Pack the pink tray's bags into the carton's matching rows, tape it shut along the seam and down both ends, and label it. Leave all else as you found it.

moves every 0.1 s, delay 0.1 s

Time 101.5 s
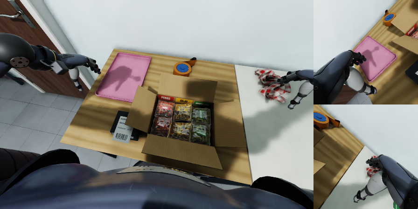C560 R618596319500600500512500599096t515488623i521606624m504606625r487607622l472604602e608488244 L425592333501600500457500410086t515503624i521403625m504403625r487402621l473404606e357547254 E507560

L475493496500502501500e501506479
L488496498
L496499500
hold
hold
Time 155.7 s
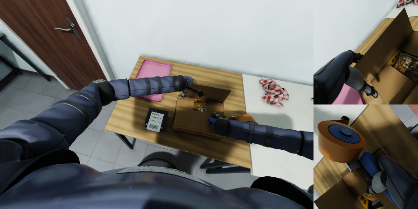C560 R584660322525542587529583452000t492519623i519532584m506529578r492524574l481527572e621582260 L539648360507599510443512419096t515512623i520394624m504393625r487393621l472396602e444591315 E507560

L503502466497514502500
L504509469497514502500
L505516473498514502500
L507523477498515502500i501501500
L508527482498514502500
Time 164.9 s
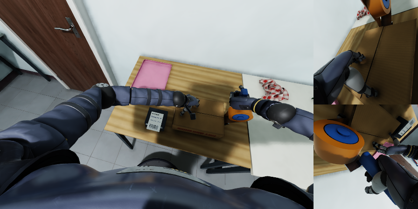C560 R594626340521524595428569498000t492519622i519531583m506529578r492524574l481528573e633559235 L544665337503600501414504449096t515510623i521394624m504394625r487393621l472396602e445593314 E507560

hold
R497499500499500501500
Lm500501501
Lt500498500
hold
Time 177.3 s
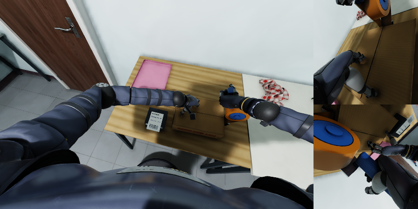C560 R584627343520524595427569498000t491518622i519531583m506529577r492524574l481528573e631564240 L544665337503600501414504449096t515510623i521394624m504394625r487393621l472396602e445593314 E507560

R511495495502498508500 Lm500501501
R516494496502499509500
R514495498501500509500
R507497500501500507500
R498500501
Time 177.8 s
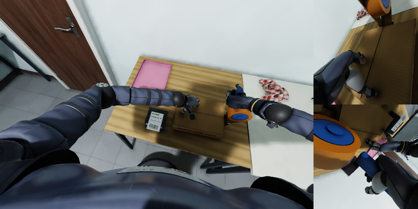C560 R590625341515523596420559499000t491519622i519531583m506529577r492524574l481528573e633559236 L544665337504600502414504449096t516510623i521394624m504394626r487393621l472396602e445593314 E507560

R493501502 Lm500501500
R492501502499501502500
hold
hold
hold
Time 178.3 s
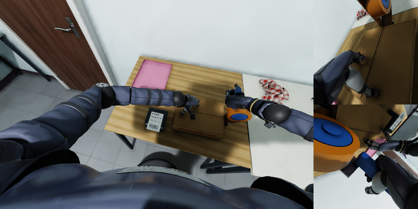C560 R588625342515522596418558499000t491519622i519531583m506529577r492524574l481528573e632561236 L544665337503600501414504449096t516510623i521394624m504394625r487393621l472396602e445593314 E507560

hold
hold
Lm499501500
hold
hold
hold
hold
hold
hold
hold
hold
hold
hold
Lt503498500
hold
Lm500502501
Lt502498501
hold
Lt502498501
hold
hold
hold
Lm500501500
hold
hold
hold
hold
hold
hold
hold
hold
Lm499501501
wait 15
Lm500500499
hold
hold
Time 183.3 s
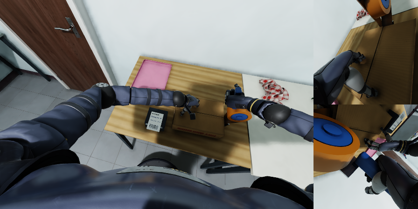C560 R588625342515522596418558499000t491519622i519531583m506529577r492524574l481528573e632561236 L544665337503600501414504449096t516509623i521394624m504394625r487393621l472396602e445593314 E507560

R505499500500500502500
R514499501500500504500 Lm500500501
R521499501500501505500
R522498502501501506500
R514500501500501505500 Lm499501501
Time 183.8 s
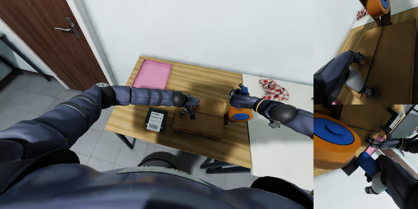C560 R594625342513522597415553500000t491519622i519531583m506529577r492524574l481528573e633557236 L544665337503600502414504449096t516509623i521394624m504393625r487393621l472396602e445593314 E507560

R502500501499501503500
R492501501499500502500
R490500501500500502500
R490499502500501502500
R490500501500501502500
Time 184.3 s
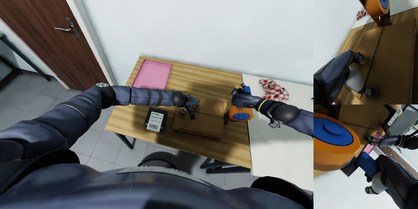C560 R595625343513521597413549501000t491519622i519531583m506529577r492524574l481528573e633556236 L544665337504600501414504449096t516509623i521394624m504394625r487393621l472396602e445593314 E507560

R492499501499500502500
R495499501499500502500
hold
hold
hold
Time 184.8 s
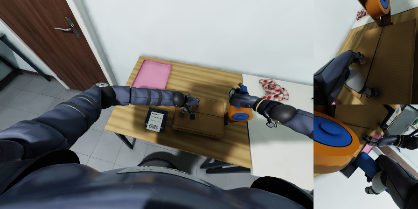C560 R592625344512521597412548500000t491519622i519531583m506529576r492524574l481528573e633558236 L544665337504600502414504449096t516509623i521394624m504394625r487393621l472396602e445593314 E507560

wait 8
Lm500500501
hold
hold
hold
hold
hold
hold
hold
Lm500500499
hold
hold
hold
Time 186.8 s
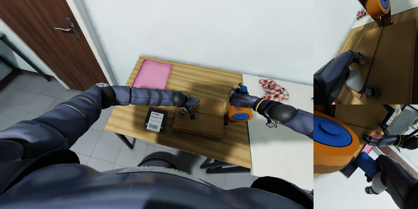C560 R592625344512521597412548500000t491519622i519531583m506529576r492524574l481528573e633558236 L544665337503600501414504449096t516509623i521394624m504394625r487393621l472396602e445593314 E507560

hold
hold
Lm499500501
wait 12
Lt503498500
hold
hold
hold
hold
hold
hold
hold
Ri500501495m500503497r500503497l502501495 Lt502498501m500501501
Rl503500494
Ri500501495 Lm500501500
Rt499503500i500502495m500502497
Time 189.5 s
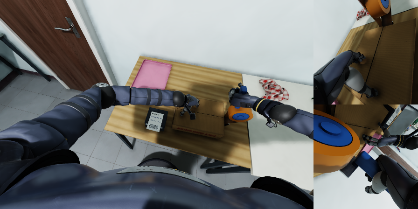C560 R592625344512521597412548500000t491521622i519532579m506531577r492526574l481529573e633558236 L544665337504600502414504449096t517509623i521394624m504394626r487393621l472396602e445593314 E507560

Ri500501495r499502497
Ri500501495
Ri500501494m500502497
hold
hold
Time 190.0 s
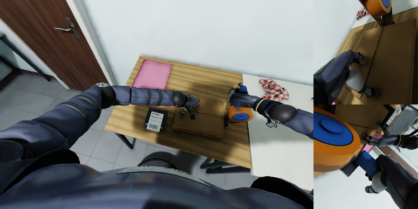C560 R592625344512521597412548500000t491520623i519533577m506533576r492528575l481530573e633558236 L544665337503600501414504449096t517509623i521394624m504394625r487393621l472396602e445593314 E507560

hold
Rm500502497r499502497
hold
Rm500502497 Lt501498500
Rm500502497r500502497 Lm499501501
Rm500502497
hold
R499500500
hold
hold
hold
hold
Lm500501500
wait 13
Lt501498501
hold
hold
R499499496502501501500
R500497492505501500500 Lm500501501
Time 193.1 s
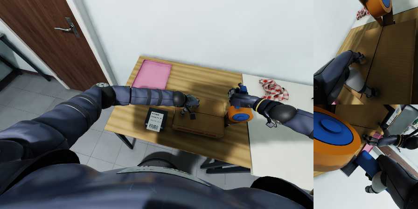C560 R592625344512521597412548501000t491521623i519533576m506535577r492530575l482530573e633558236 L544665337503600501414504449096t516509623i521394624m504394625r487393621l472396602e445593314 E507560

R502497489506500500500
R503494491506500500500
R507495497504501500500
R509498503
R506499506500501501500e499505500
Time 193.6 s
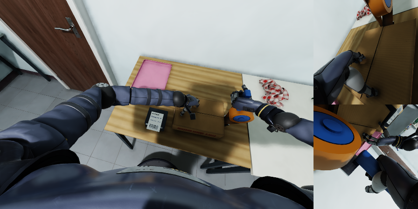C560 R595623340513511599412548506000t491521623i519534576m506536577r492530575l482530573e633560230 L544665337504600502414504449096t516509623i521394624m504393626r487393621l472396602e445593314 E507560

R498500505499500502500e499506501
R489501503499500503500e498510502
R482498505500500504500e498511503
R484499503e498509503
R492498502e499504502
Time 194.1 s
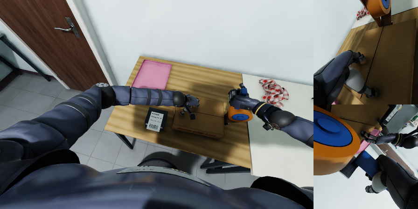C560 R591623343512511599410543506000t490521622i519533576m506536576r492530575l482530573e632564231 L544665337503600502414504449096t516509623i521394624m504394626r487393621l472396602e445593314 E507560

Re499502502 Lt500498500m500501500
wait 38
Lm499502500
hold
Lt500498501
Lt500498501m500502501
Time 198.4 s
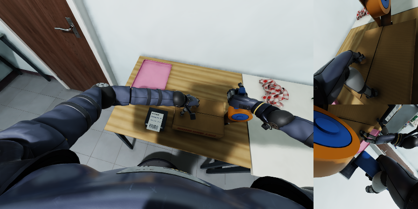C560 R590623343512511599410544506000t490521622i519533576m506536576r492530575l482530573e632564231 L544665337503600501414504449096t516510623i521394624m503394625r487393621l472396602e445593314 E507560

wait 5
Lt500498500
hold
Rt509500502 Lt500499500
Rt517498504m500502497r500501497 Lm501501501
Rr500502497
Rt511498502
Rt506499501m500502497r499502498
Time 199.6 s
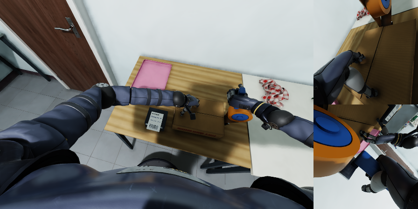C560 R590623343512511599410544506001t505519626i519533575m506536576r492531574l482529573e632564231 L544665337504600502414504449096t516510623i521394624m504394626r487393621l472396602e445593314 E507560

Rt503499501r500502497 Lm500501500
Rt500499500m500502497r500502497l503499495 Lt499498500
Rt498499500m500502497r500502497
Rt498499500 Lm500501500
hold
hold
hold
hold
hold
hold
hold
hold
hold
Lm500502501
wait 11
Lm501502501
hold
hold
hold
Lt498498500
hold
hold
hold
Lm500502500
hold
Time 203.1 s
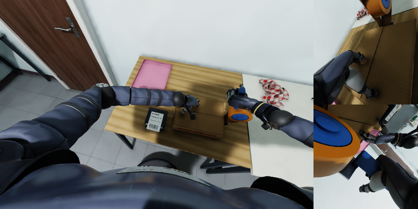C560 R590623343512511599410544506007t507514627i519533575m506538576r492533575l483529573e632565231 L544665337503600501414504449096t516509622i521394624m504393625r487393621l472396602e445593314 E507560

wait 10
Rt517499501
Rt519499501m500502497r500502497
Rt516499500
Rt510499500m500503497r500503497
Rt504499500l503499495
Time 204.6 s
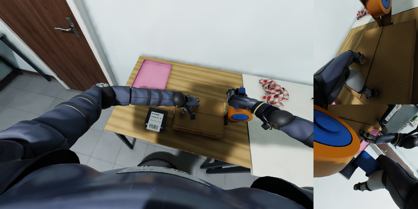C560 R590623343512511599410544506009t526512628i519533575m506538576r492534575l483529573e632565231 L544665337503600501414504449096t516509622i521394624m504393625r487393621l472396602e445593314 E507560

Rt501499500
Rm500502497l504499495
Rt499500500r500502497
Rt498500500m500502497
Rt498499500m500502497
Rt498499500r500502496
hold
hold
hold
Lm501503501
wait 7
Lm500502501
hold
hold
hold
hold
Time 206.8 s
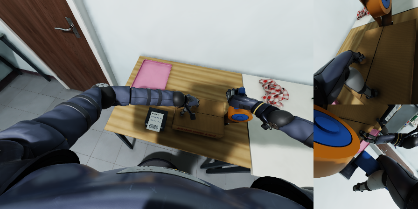C560 R590623343512511599410544506013t526509628i519533575m506540577r492536575l484529573e632565231 L544665337503600501414504449096t515509622i521394624m504394625r487393621l472396602e445593314 E507560

hold
hold
hold
hold
hold
hold
Lm500502500
hold
hold
hold
hold
hold
hold
hold
hold
Lm501503501
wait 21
Lt499499500
Lm500502500
hold
hold
Lm500502501
hold
Rt512499499
Rt519500497m500502497r500502496
Rt518501497r500502497
Rt513501497m500503497r500503497
Rt505499499
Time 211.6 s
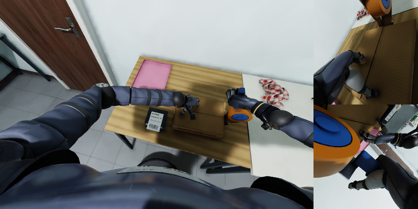C560 R590623343512511599410544506013t543509625i519533575m506541577r492537575l484529573e632565231 L544665337504600501414504449096t515510622i521394624m504394625r487393621l472396602e445593314 E507560

Rt517502494l504499495 Lm501502501
Rt518503493m500502497
Rt516503493r500502497l503500494
Rt515503492
Rt514503492m500502496
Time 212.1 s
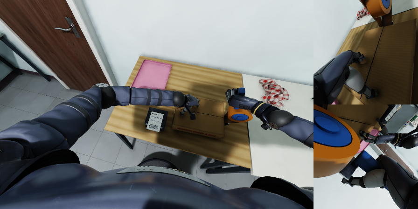C560 R590623343512511599410544506011t566512618i519533575m506542577r492538576l485529573e632565231 L544665337504600502414504449096t516510622i521394624m504394626r487393621l472396602e445593314 E507560

Rt514503492m500503497r500502497
hold
Rt511504492 Lm500501500
Rt513506490r500502497
Rt513508489m500502497
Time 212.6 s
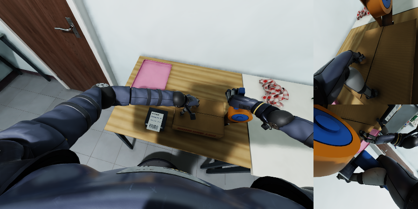C560 R590623343512511599410544506011t580513610i519533575m506544577r492540576l485529573e632565231 L544665337504600502414504449096t516510622i521394624m504394626r487393621l472396602e445593313 E507560

Rt513509489r499502497
Rt513510489r499503496
Rm500502496
hold
hold
hold
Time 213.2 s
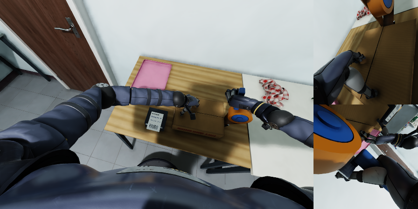C560 R590623343511511599411545505012t584512607i519534574m506545577r492541576l486529573e632564231 L544665337503600501414504449096t515509622i521394624m504394625r487393621l472396602e445593314 E507560

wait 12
Lt500498501
hold
hold
hold
hold
Lm501501501
hold
hold
Lm500500501
hold
hold
hold
hold
Lm500500499
hold
hold
hold
hold
hold
hold
hold
Rt511506491 Lm500500501
Rt515500483
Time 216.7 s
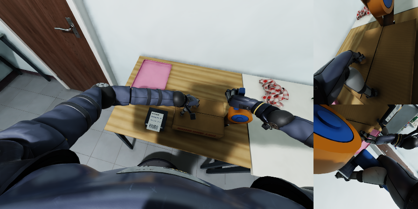C560 R590623343511511599411545505012t584512607i519534574m506545577r492541576l486529573e632564231 L544665337503600501414504449096t516509623i521394624m504394625r487393621l472396602e445593314 E507560

Rr500503496
Rt513502484
Rt507506490i500501497m500501498r500501499
Rt506510490i500501496m500502498r499501498l501501495
Rt506512490i500502496
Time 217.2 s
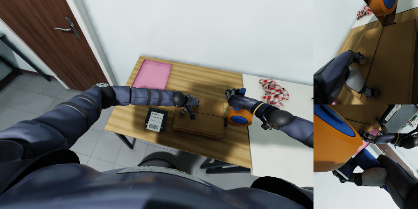C560 R590623343512511599410543506012t592512597i519533573m506546575r492543574l487528571e632565231 L544665337503600501414504449096t516509623i521394624m504394625r487393621l472396602e445593314 E507560

Rt505513490m500502499r500502497
hold
hold
Rt500504499
Rt500501497r500501499
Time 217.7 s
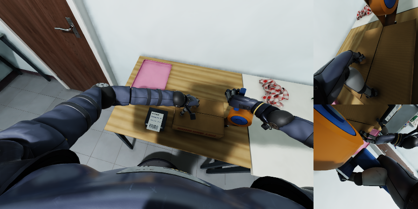C560 R590623343512511599410544506007t590520595i520534572m506549573r491546572l487528572e632565231 L544665337503600501414504449096t516509623i521394624m504394626r487393621l472396602e445593314 E507560

Rt500501495
Rt502504493r500502499
Rt503506492r499502499
Rt504507490
Rt505507489
hold
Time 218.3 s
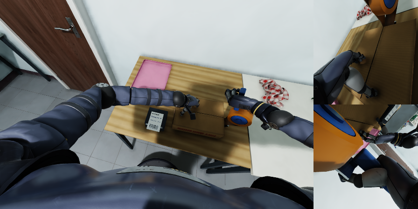C560 R590623343512511599410543506003t585523592i519534573m506549573r491548570l487528572e632565231 L544665337504600501414504449096t516509623i521394624m504394626r487393621l472396602e445593314 E507560

Rt500502498 Lm500500499
Rt498504498 Lt500499500
Rt497507496
Rt499507493
Rt500507492 Lm500500501
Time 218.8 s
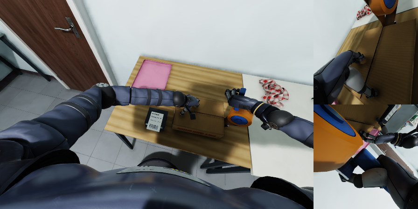C560 R590623343512511599410543506000t580527591i519534573m506549573r490548570l487528572e632565231 L544665337503600501414504449096t516509622i521394624m504393624r487393621l472396602e445593314 E507560

Rt502506491
Rt503505490l500501495
Lm500501501
hold
Rt498502498
Rt496504497
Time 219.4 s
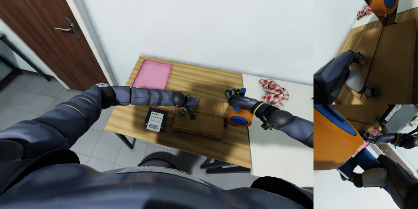C560 R590623343512511599410544506000t575531585i519534573m506549573r490548570l487528572e632565231 L544665337504600501414504449096t516509622i521394624m504394625r487393621l472396602e445593314 E507560

Rt495505496
Rt497505494
Rt500504493
Rt502504492
hold
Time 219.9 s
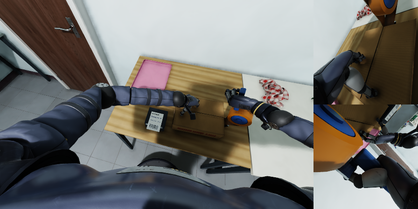C560 R590623343512511599410543506000t569534583i519534573m506549573r490548570l486528572e632565231 L544665337504600501414504449096t516509622i521394624m504394625r487393621l472396602e445593314 E507560

Rt501504494 Lm501501501
Rt503505492
Rt504506490
Rt505506489
Rt505506488
Rt505506488
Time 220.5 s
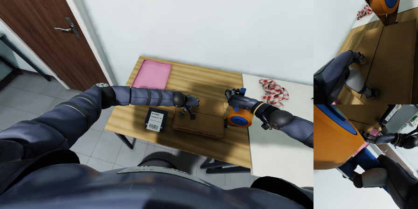C560 R590623343512511599410544506000t571535580i520534573m506549573r490548570l487528573e632565231 L544665337504600502414504449096t516509622i521394624m504394626r487393621l472396602e445593314 E507560

hold
hold
Lm500501500
hold
Lm500500499
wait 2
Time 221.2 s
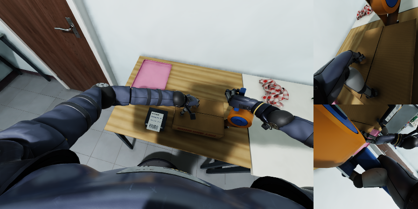C560 R590623343511510599410544506000t572535579i520534573m506549573r490548570l488528573e632564231 L544665337503600501414504449096t516509622i521394624m504393625r487393621l472396602e445593314 E507560

Lm500501501
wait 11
Lm499501501
hold
hold
hold
Lt500499500
hold
hold
Lm500500501
hold
Lm501500500
hold
hold
hold
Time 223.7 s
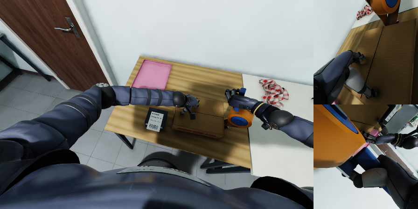C560 R590623343511510599410544506000t572535579i520534573m506549573r490548570l488528573e632564231 L544665337503600501414504449096t516509622i521394624m504394625r487393621l472396602e445593314 E507560

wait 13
Lm500501499
hold
Lm500501500
hold
hold
hold
Lm500501501
hold
hold
Lm500501501
hold
hold
hold
hold
R501498501500497503500
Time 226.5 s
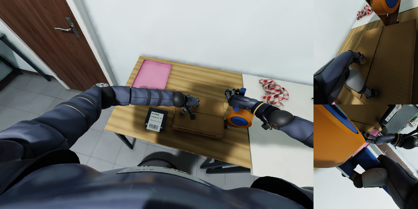C560 R590623343511510599410544506000t572535579i520534573m506549573r490548570l488528573e632564231 L544665337504600502414504449096t516509622i521394624m504394625r487393621l472396602e445593314 E507560

R504497500501493503500
R506497500501490503500
R504499498500487503500
R502498497500484503500
R499498497500482502500
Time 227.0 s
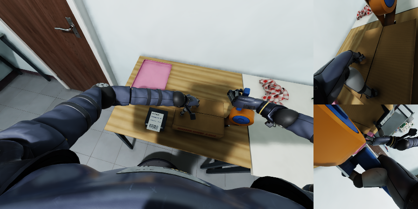C560 R591621342496507600409541493000t573535579i520534572m506549573r490548570l488528573e633560234 L544665337504600501414504449096t516509622i521394624m504393625r487393621l472396602e445593314 E507560

R495498499500484502500
R491498502500491502500
R489499503
R489499503500500501500
R488499503500500502500
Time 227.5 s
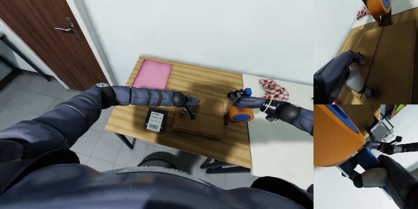C560 R588621342475505597411537475000t573535579i520534572m506549573r490548570l488528573e632562238 L544665337504600501414504449096t516509622i521394624m504394625r487393621l472396602e445593313 E507560

R487498503500500503500
R487498503
R489497503500501504500
hold
hold
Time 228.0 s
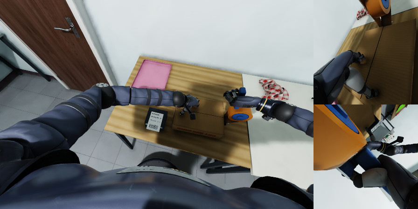C560 R584621343475505597411538475000t573535578i520534573m506549573r490548570l488529574e632563239 L543665337503600502414504449096t515510622i521394624m504394625r487393621l472396602e445593314 E507560

R495498501
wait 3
Lt501498500
Lm501500500
hold
hold
Lm501500500
Lt501499501
hold
L499503501
hold
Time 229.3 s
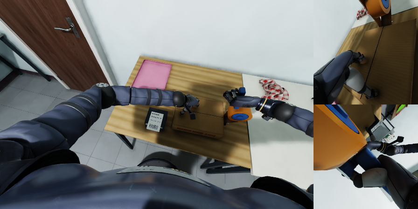C560 R584621343475505597411538475000t573535578i520534573m506549573r490548570l488529574e632563239 L543666337503600501414503449096t515510622i521394624m504394625r487393621l472396602e445593314 E507560

Lt502498500
Lm501499500
hold
Lm501499501
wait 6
Lm500499500
hold
hold
hold
Lm500499499
hold
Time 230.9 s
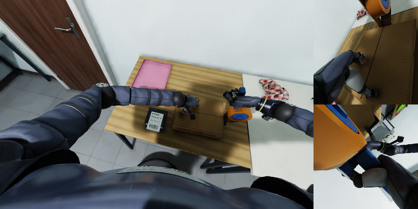C560 R584621343475505597411538475000t573535578i520534573m506549573r490548570l488529574e632563239 L543666337503600502414503449096t515509622i521394624m504394626r487393621l472396602e445593314 E507560

Lt503499500
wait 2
Lt503499501m501499501
hold
R494494499501500504500
R493490496502499504500 L499503501500499500500
R492487497502499503500
R493487501
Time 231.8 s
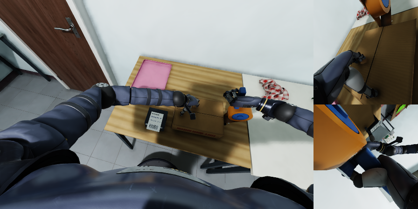C560 R583619342474504596412539474000t573535578i520534573m506549573r490548570l488529575e632562238 L544665337503600502414504449096t516510622i521394624m505394625r487393621l472396602e445593314 E507560

R491488503500501502500
R489491504500501501500 Lm500499500
R487492503499501500500
R486492503499501500500
R480495504498500497500 Lm499499500
